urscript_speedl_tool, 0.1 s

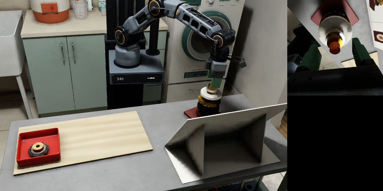R 326 606 1019, 0 100 0, -3 0 -100, 70. Camera 814, 2 57 82, 100 -4 0

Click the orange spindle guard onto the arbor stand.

speedl(in_tool([0.002, 0.001, -0.030, 0.00, 0.00, 0.00]), a=5)
rq_move(66)
